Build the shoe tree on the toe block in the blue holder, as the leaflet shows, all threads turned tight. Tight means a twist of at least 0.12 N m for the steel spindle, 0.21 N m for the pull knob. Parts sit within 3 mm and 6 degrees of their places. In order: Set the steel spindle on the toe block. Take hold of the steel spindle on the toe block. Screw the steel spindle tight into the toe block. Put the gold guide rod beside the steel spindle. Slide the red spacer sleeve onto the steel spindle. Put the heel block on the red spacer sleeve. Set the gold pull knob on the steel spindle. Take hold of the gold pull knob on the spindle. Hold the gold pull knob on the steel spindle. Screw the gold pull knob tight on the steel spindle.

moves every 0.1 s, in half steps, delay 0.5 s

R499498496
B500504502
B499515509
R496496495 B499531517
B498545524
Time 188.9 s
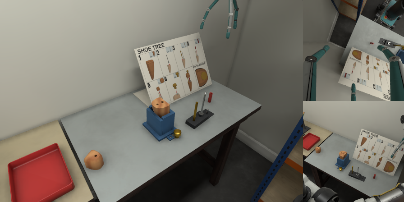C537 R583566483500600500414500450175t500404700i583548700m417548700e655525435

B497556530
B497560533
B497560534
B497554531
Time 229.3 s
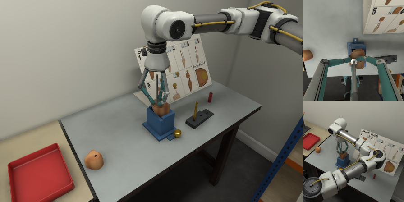C537 R504607394501600501600499498016t500486698i515507699m489507699e593540414

R501498498501640502500e506492500
R501498498501640502500
R501496498502638501500i473487488
R501496498502638501500
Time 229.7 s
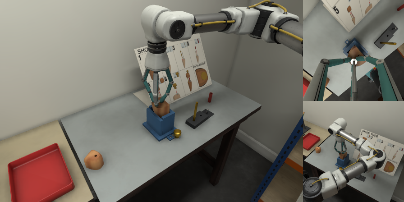C537 R505607394501600501573500431016t500486698i514507699m489507699e593539414

R501498498502638501500
R503498497501638502500e506494500
R503498497501638502500
R503496497501640502500
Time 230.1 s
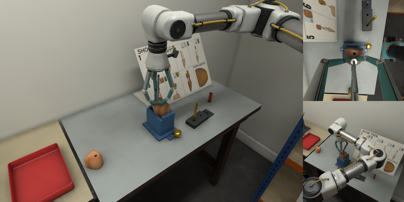C537 R505607394501600501505501400016t500486698i514507699m489507699e593538414

R501496496501640502500
R501496496501636502500e502494499
R501496496500624500500i473488488m522486489
R501496496500612500500
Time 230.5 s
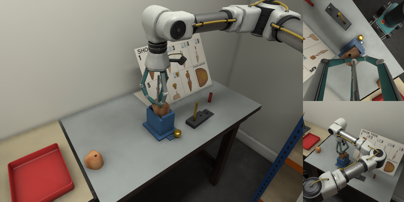C537 R505607394501600501435502424016t500486698i514508699m489507699e593537414

R500498494502602499500i470492488m519483490
R500498494502594501500i468494488m517481491
R498498494502576501500t501517494i467497488m515480491e504494501
R499498498500480500500t501517494m515479491
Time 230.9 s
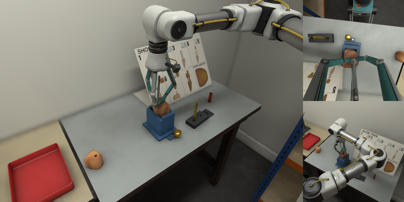C537 R505607394501600501401501488016t500486698i515506699m490508698e594536414

Rt501517494i466498488m514478491
hold
hold
Rt501516494i467495487m518479490
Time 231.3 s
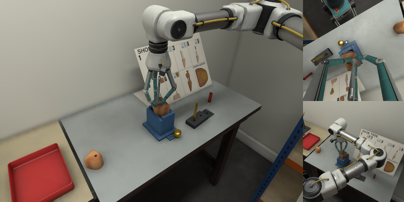C537 R506607394501600501409501542016t500486698i517503699m492510698e594535414

R501498498500502500500
R501498496500512500500
R501498496500520500500
R499498496500526500500t501516494i467496487m518478489
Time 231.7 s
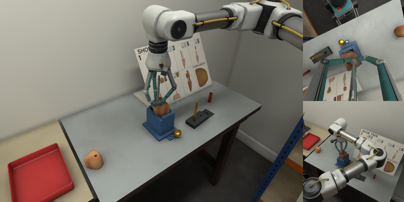C537 R505607394501600501404501530016t500486698i515507699m489508698e594535414

R499498496500530500500
R499498496500530500500
R501498496500526500500t501516494i466498487m517477489
R499498496500518500500t501516494
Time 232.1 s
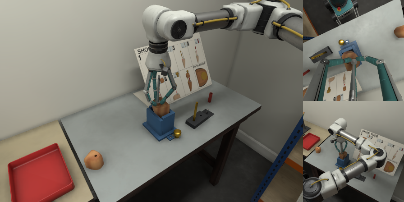C537 R505607394501600501405501531016t500487698i515507699m489508699e594535414

R499498498500494500500t501516494i466499487m516475489
Rt501516494
Rt501516495
Rt501516495i468499488
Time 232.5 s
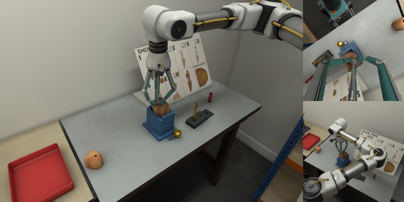C537 R505607394501600501411501545016t500487698i515506699m489509698e594535414

Rt501516494m517475489
R502498499500494500500t501508497i485497495m510489495
R502498499500480500500t500501500i500499500m501500500
R502498499500476500500t500499500i501500500m499501500
